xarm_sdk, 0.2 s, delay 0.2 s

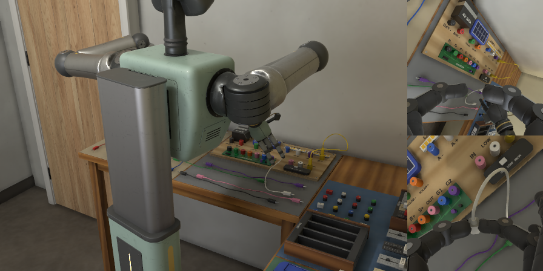R 527 15 113, 50 -5 -86, -41 -89 -19, 6, tips 0 -13 129, 23 78 145, 0 10 131, -23 77 145. L 482 346 288, 56 -44 -70, 48 -51 71, 15, tips 0 18 129, 23 -102 129, 0 -16 130, -23 -102 129. Base. Camera -760 -872 849, 66 63 -40, 68 -73 -3
right.set_servo_cartesian([527.3, 15.0, 113.1, -167.3, -27.8, -30.9])
right.set_gripper_position(42)
right.move_thumb(0.0, -13.5, 128.7)
right.move_index(23.0, 77.9, 145.3)
right.move_middle(0.0, 10.5, 130.7)
right.move_ring(-23.0, 76.8, 145.4)
left.set_servo_cartesian([482.3, 345.7, 288.4, 134.5, -4.4, 47.5])
left.set_gripper_position(103)
left.move_thumb(0.0, 17.5, 128.7)
left.move_index(23.0, -102.4, 129.1)
left.move_middle(0.0, -15.5, 130.4)
left.move_ring(-23.0, -102.4, 129.1)
base.move(0.0, 0.0, 0.0)

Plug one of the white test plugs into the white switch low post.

right.set_servo_cartesian([588.0, -48.4, 117.1, -176.3, -51.4, -17.7])
right.set_gripper_position(0)
right.move_thumb(0.0, -4.5, 122.7)
right.move_index(23.0, 78.2, 145.4)
right.move_middle(0.0, -3.6, 121.7)
right.move_ring(-23.0, 77.8, 145.4)
left.set_servo_cartesian([482.5, 345.6, 288.2, 134.6, -4.3, 47.5])
left.set_gripper_position(101)
left.move_thumb(0.0, 17.4, 128.8)
left.move_index(23.0, -102.1, 129.3)
left.move_middle(0.0, -15.8, 130.5)
left.move_ring(-23.0, -102.1, 129.2)
base.move(-0.1, 0.0, 0.0)
